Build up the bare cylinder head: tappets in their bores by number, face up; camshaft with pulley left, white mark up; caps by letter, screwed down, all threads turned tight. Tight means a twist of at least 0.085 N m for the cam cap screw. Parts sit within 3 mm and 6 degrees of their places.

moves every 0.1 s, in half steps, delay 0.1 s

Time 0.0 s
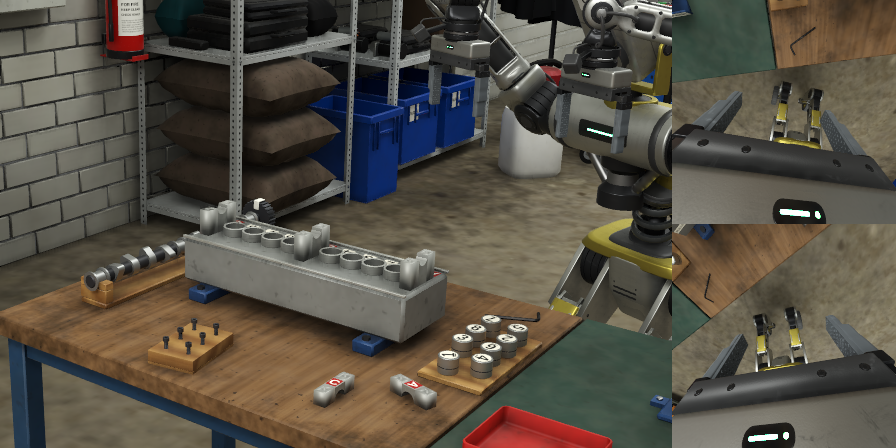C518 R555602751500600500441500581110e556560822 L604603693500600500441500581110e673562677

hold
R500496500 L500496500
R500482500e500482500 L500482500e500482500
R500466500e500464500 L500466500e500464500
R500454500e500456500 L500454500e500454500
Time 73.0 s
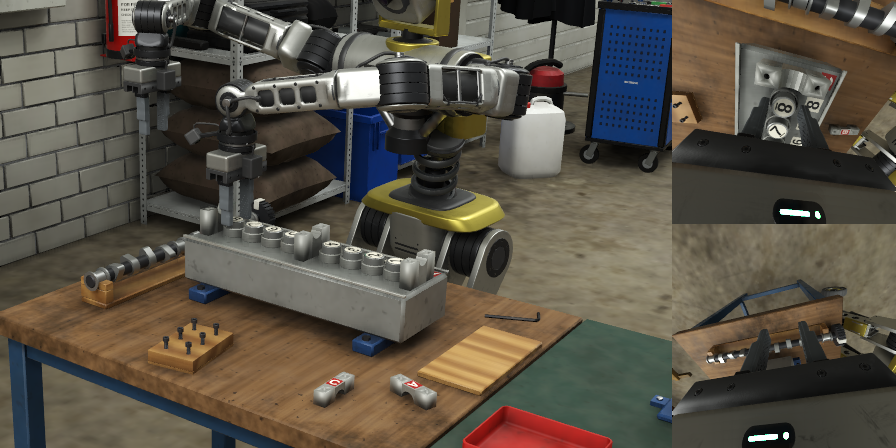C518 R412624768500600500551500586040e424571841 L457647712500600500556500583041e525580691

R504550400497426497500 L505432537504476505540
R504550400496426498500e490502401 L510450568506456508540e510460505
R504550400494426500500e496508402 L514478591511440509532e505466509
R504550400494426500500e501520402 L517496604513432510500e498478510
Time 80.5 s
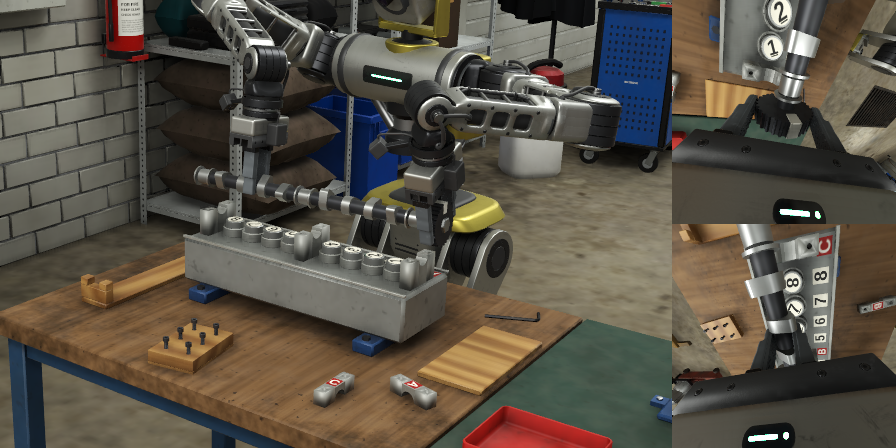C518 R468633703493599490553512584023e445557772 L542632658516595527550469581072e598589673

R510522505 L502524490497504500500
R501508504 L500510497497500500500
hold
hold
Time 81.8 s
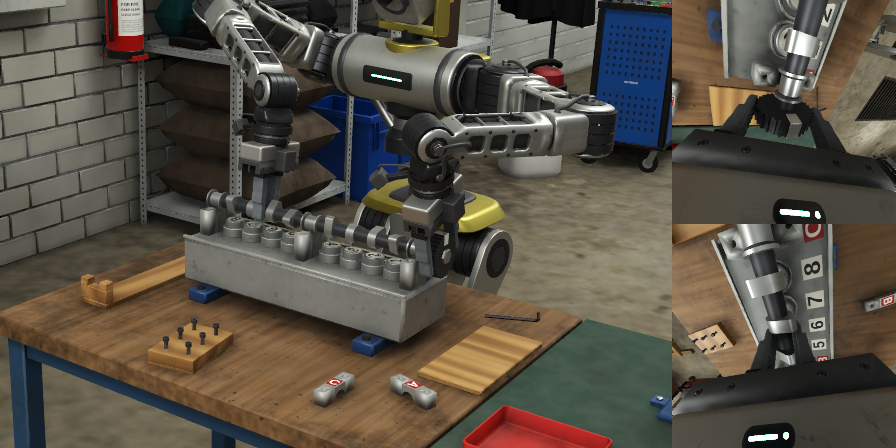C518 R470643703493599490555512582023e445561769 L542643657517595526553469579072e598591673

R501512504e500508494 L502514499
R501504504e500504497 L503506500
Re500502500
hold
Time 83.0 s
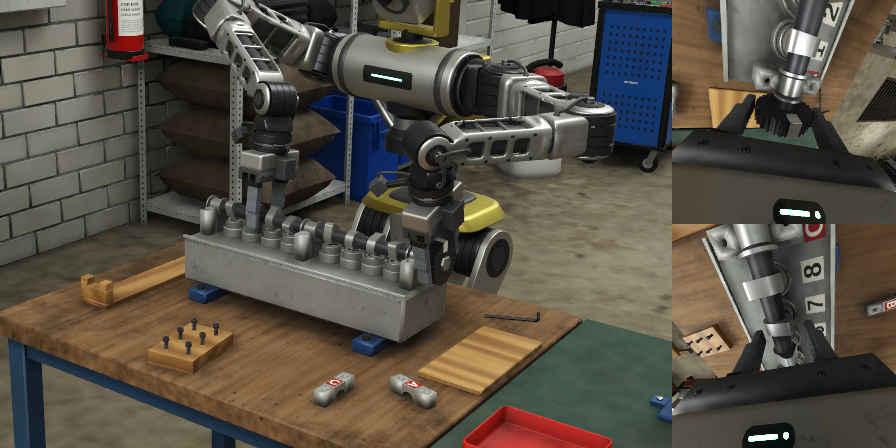C518 R470646704493599490555512583055e445563768 L542646656517595526553469579086e598592673

hold
R500498500 L498498501
R501486502 L497486497
R503468503 L494468492
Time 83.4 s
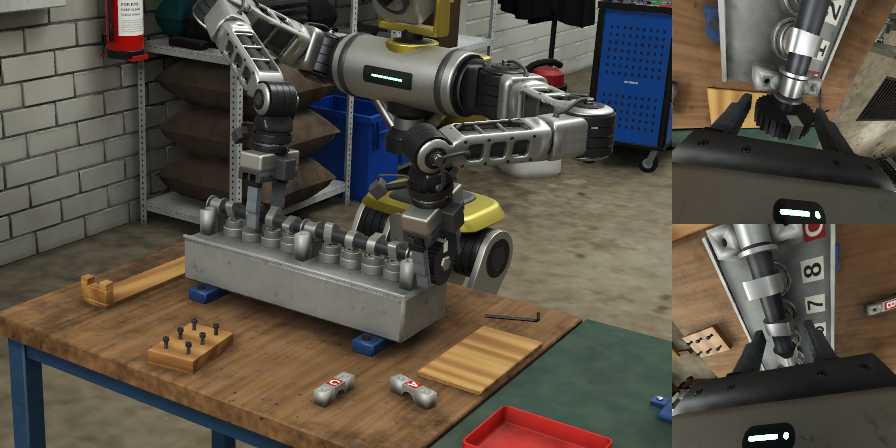C518 R470646704493599491555512583055e445563768 L542646657518595526553469579086e598592673

R501438507 L490440485
R496418514500502500500 L488420479498498501500
R479426534502502499500 L487414472497492500500e476456497
R458446556503502497500 L489422459493482498503e472444498
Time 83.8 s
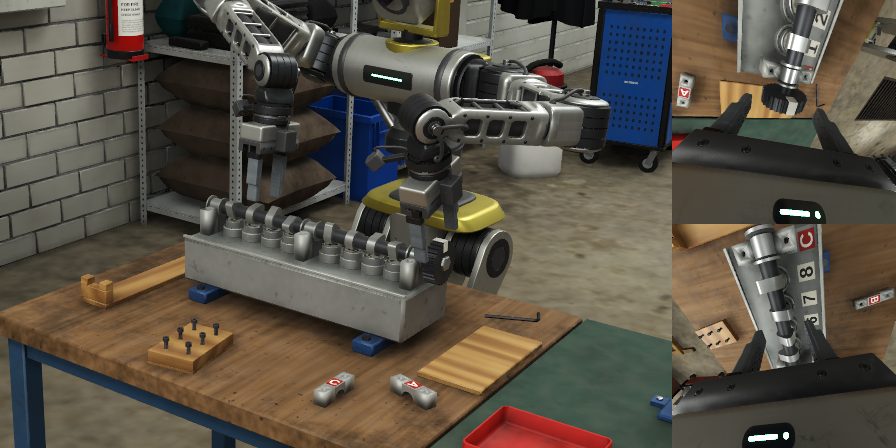C518 R468631708493599491555512583055e443555776 L540630652516595525551470581086e593586672

R441470570503504497500e459478576 L485452432486466496500e461454497
R434488577503506497500e456488581 L481486409482450494500
R432498578503504497500e457498583 L480512396481440495500
R432498578503504497500 L480530399479436497500
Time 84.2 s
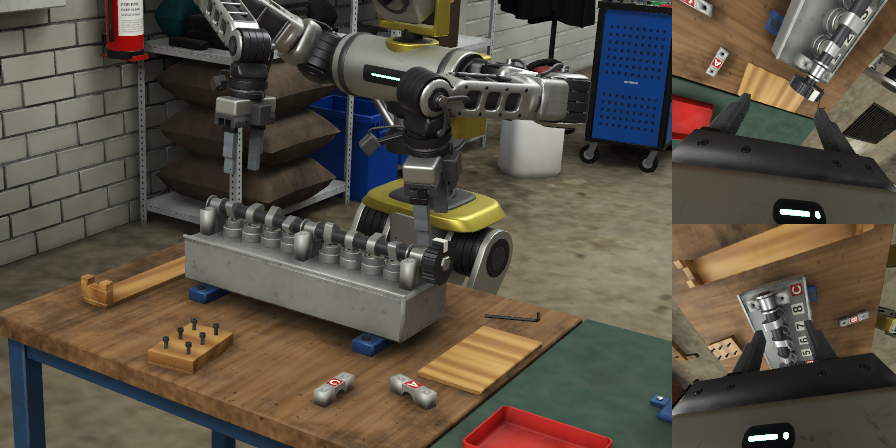C518 R457627722495600492558509581055e436552788 L536624637513597520526477594089e586580672

R434498579505504496500 L483554412477434498500
R432498578506504498500 L486576428479434500500
R432498578504504499500 L488592442483436501500
R432496578504506499500 L491600452484440503500
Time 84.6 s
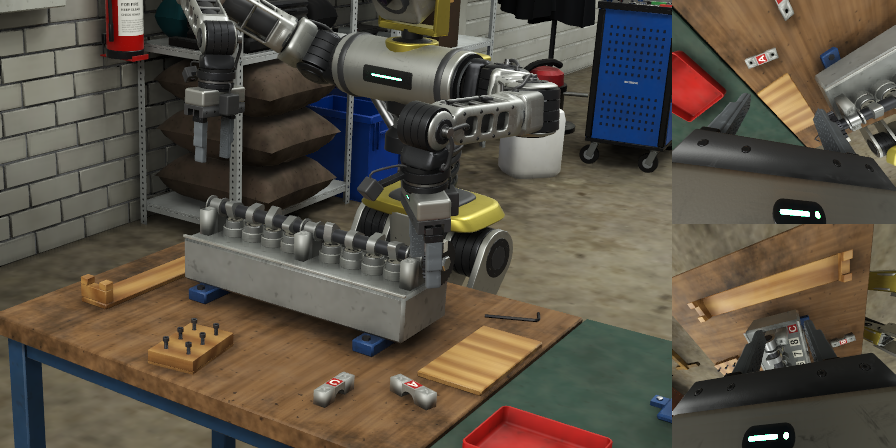C518 R442626739497600495560506580055e428555808 L533636619506599511478491597089e575583670

R432498578 L491600458484442503500
R432498578504504499500e486542583 L492596462485446504500
R432498578505504496500e489552583 L494582471490460503500
R432498578503506497500e495554578 L496566483494476502500
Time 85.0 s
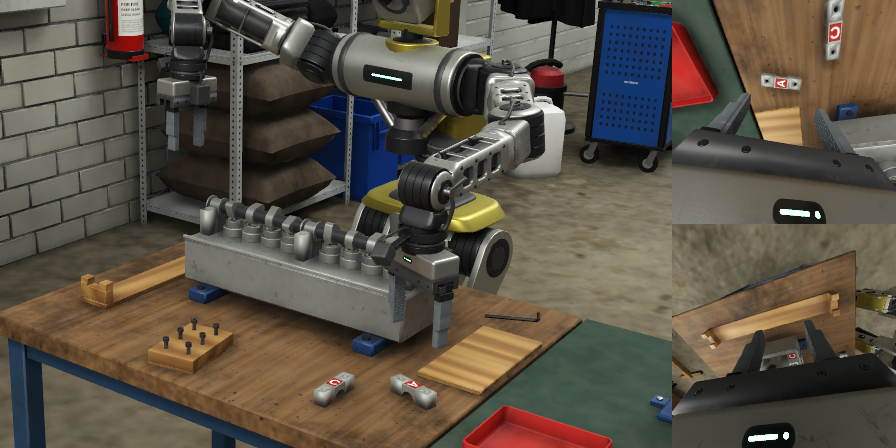C518 R426626758499600497563503577055e424565832 L531658610501600502439499579089e568595670

R434498577504506499500 L498550491497488503500
R439496570504504499500 L500536497
R454496551 L502520499
R470498533503502500500
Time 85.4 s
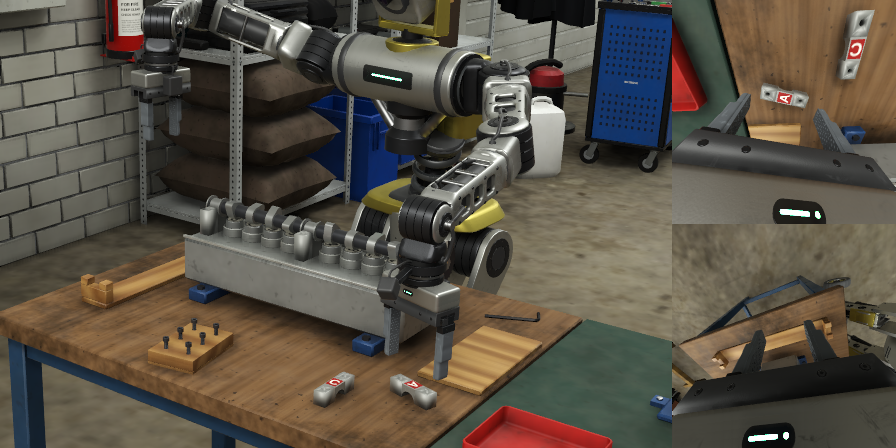C518 R414625772500600499566501575055e424572843 L531666609500600500435500576089e566599671

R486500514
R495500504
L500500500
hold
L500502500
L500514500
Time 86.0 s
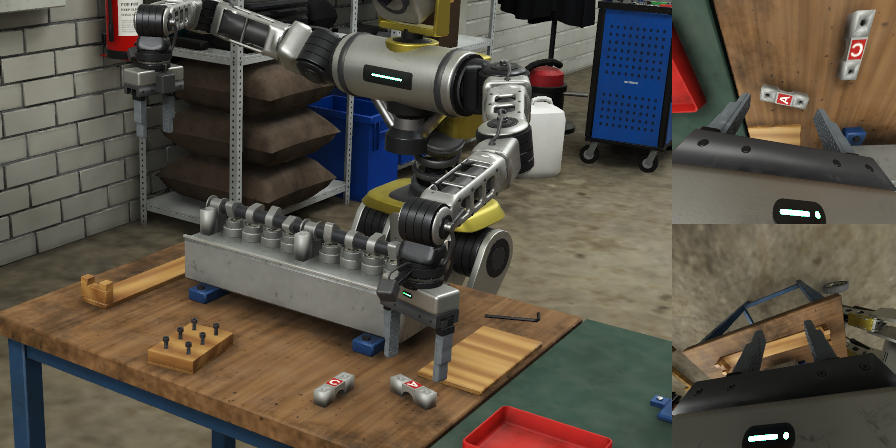C518 R412625775500600500566500575055e425574846 L531666609500600500435500576089e566599671

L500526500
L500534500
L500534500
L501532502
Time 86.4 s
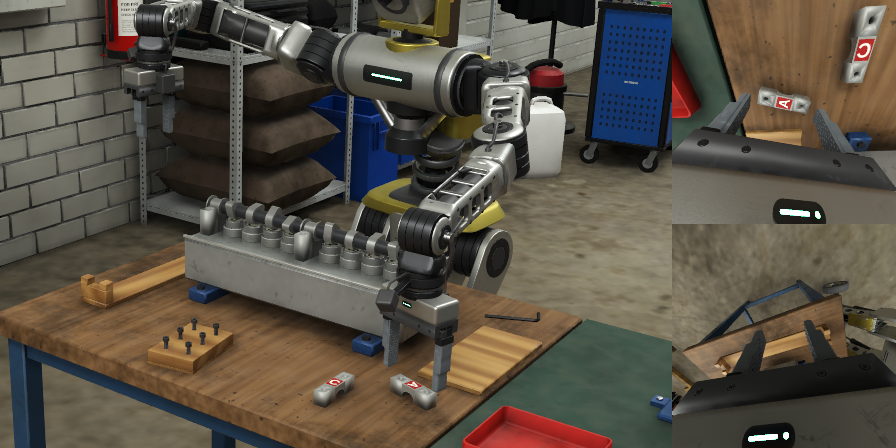C518 R412625775500600500566500575055e425574846 L531671609500600500435500576089e564602671

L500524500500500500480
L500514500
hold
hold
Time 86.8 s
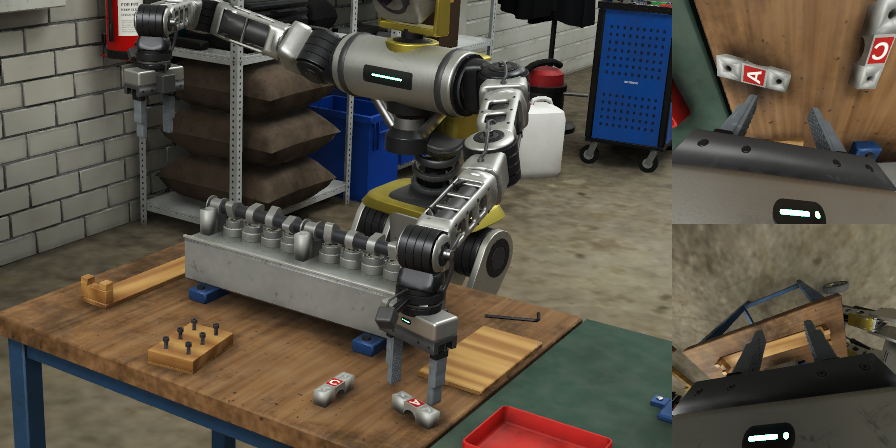C518 R412625775500600500566500575055e425574846 L531676609500600500435500576069e562605672

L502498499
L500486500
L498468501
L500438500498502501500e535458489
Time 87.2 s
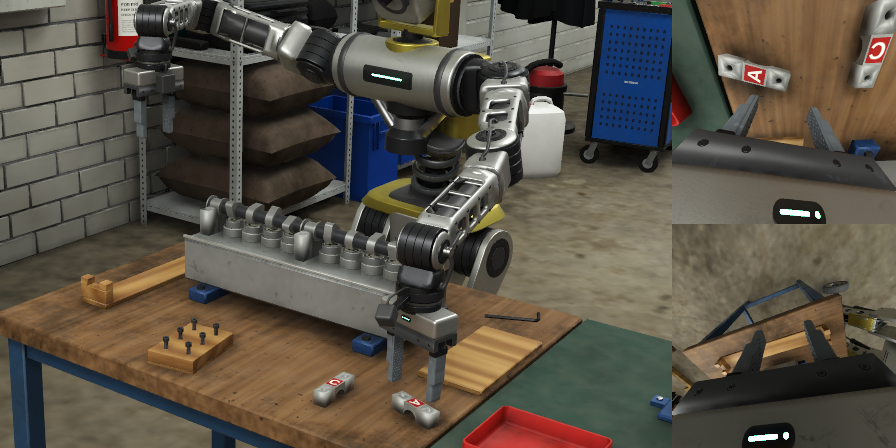C518 R412625775500600500566500575055e425574846 L531674609500600500435500576069e562605672

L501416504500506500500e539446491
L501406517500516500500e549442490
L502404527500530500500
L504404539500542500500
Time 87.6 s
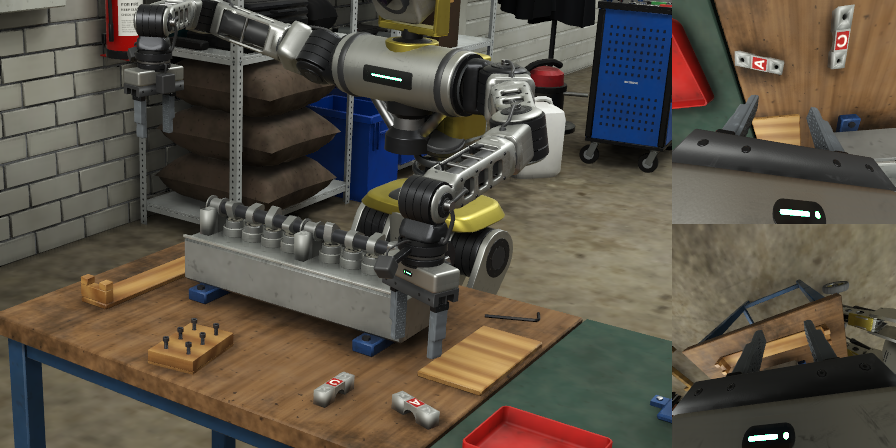C518 R412625775500600500566500575055e425574846 L531654612500600500445500583069e575591670

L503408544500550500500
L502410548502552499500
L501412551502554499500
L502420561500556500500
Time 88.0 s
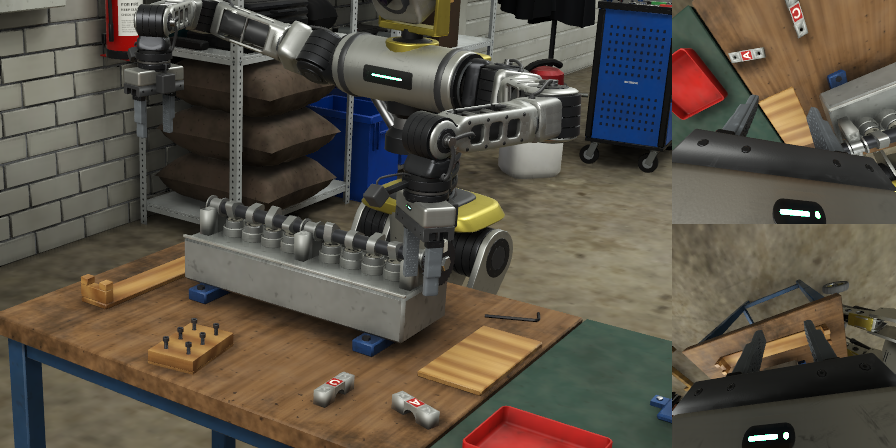C518 R412625775500600500566500575055e425574846 L531634623500600499480500598069e585583671

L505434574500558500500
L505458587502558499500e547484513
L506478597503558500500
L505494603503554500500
